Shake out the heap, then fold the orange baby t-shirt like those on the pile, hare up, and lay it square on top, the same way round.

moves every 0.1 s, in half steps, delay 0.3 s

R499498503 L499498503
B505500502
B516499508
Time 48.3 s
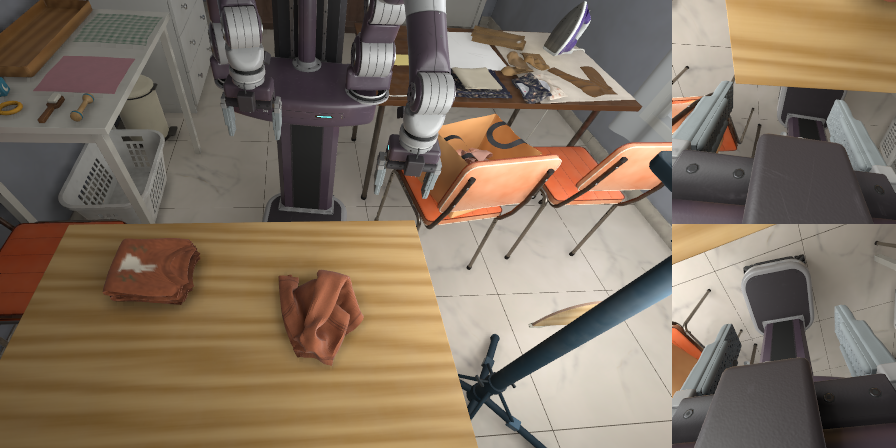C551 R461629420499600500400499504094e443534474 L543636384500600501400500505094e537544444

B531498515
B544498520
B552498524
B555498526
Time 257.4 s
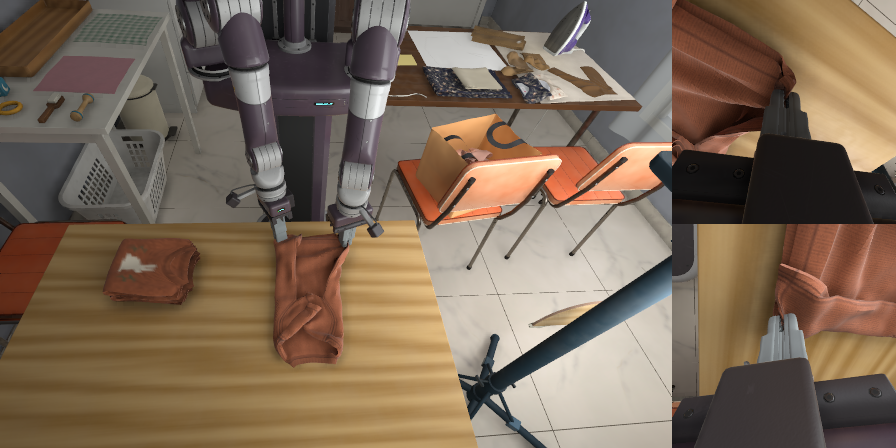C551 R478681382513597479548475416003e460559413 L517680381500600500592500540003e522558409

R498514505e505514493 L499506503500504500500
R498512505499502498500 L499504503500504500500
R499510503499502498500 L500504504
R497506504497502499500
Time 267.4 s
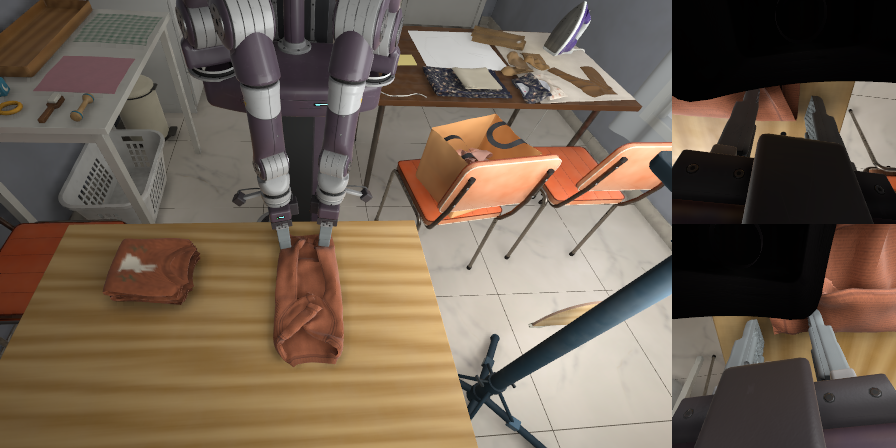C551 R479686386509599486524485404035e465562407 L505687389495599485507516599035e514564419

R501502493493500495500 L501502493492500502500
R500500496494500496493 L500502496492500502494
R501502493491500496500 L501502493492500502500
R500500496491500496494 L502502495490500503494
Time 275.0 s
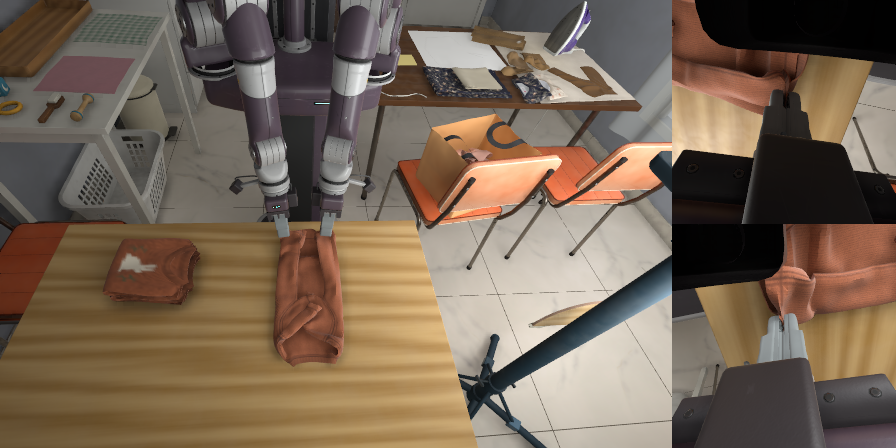C551 R480676382512597479513478403003e463553410 L505677385493597477499523597004e516555421

R499490498 L501490497500498500500
R499480494500502500500 L503480492
R500472491500504500500 L503472487500496500500
R501470488500504500500 L503468485
R502468486500504500500 L504468482502496499500
R501470484 L503470480
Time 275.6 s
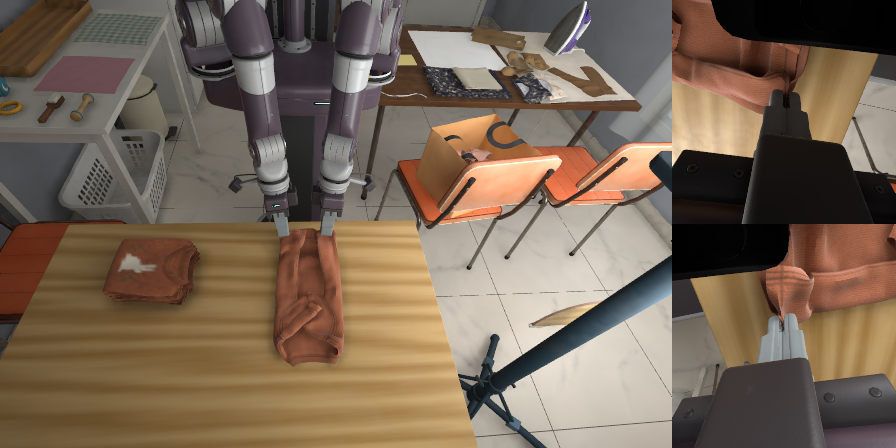C551 R480672381512597479511478403003e462550411 L505673384493597476498524597004e516552422

R500470478500504500500 L503470476500496500500
R501472475 L503470471
R501472470500504500500 L506472468500496500500
R502474468e494486492 L505472466
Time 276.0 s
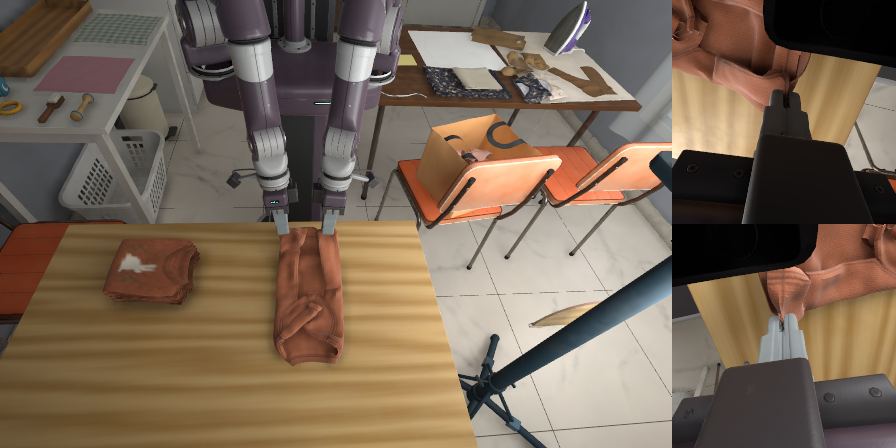C551 R480665376512597479508478403003e461545411 L506666378494597477495523597004e517548422

R502476470500504500500e494492496 L504476469499496498500
R500480478e494494496 L503480474
R499488489498502501500e498496496 L502488486
Re499500498
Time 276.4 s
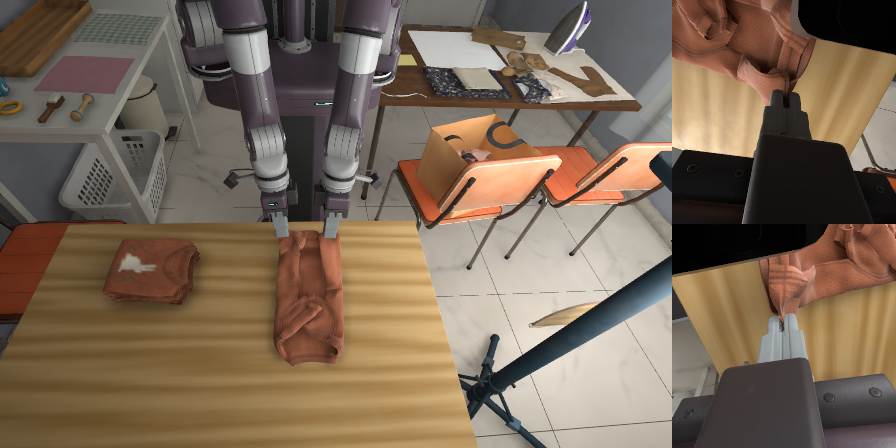C551 R481660370511597479506478403003e460542409 L506661371495597476493523597004e519546421

hold
L499498503
hold
hold
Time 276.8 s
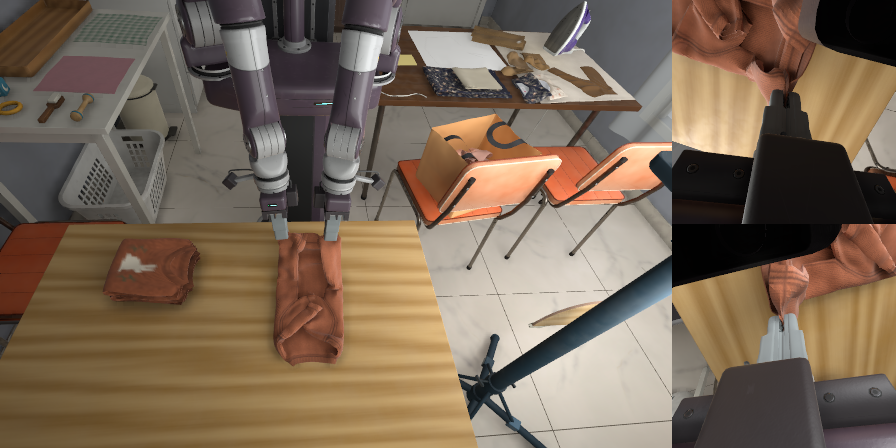C551 R481659368511597478506477403003e460542409 L507660370495597476493523597004e519546421

R501494493 L501494493
R501490484503500501500 L503490485502500499500
R502488481 L504488482
R502490486503500501500 L503488485502498499500
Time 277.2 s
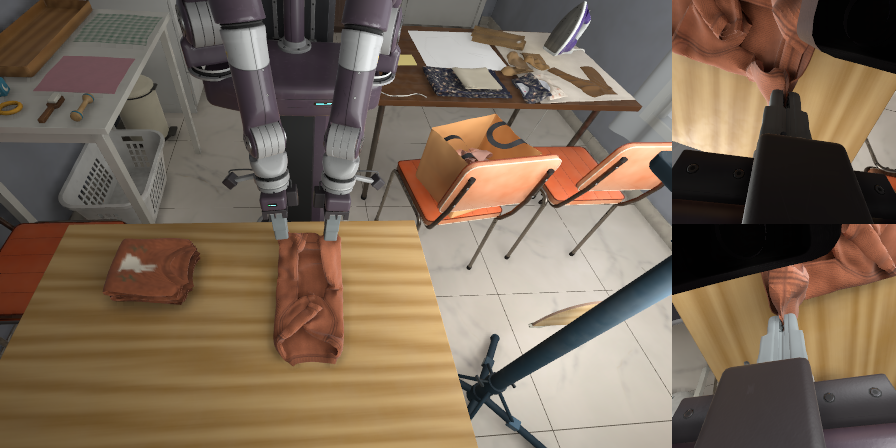C551 R481659368511597478506477403003e460541409 L506660369495597476493524597004e519546420

R501494493 L501492493
hold
hold
hold
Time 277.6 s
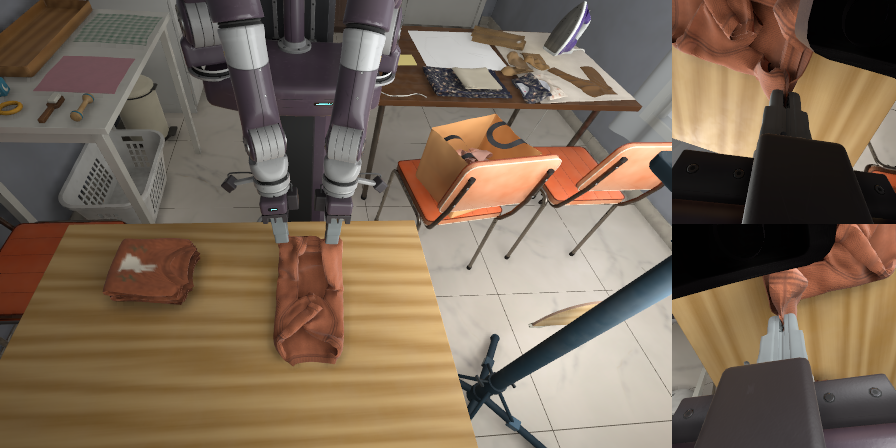C551 R481657364510597480506480402003e459541407 L507658366495597478492522597004e519545419

R498498501
B504500500
B515500500
B529500500
B542500499
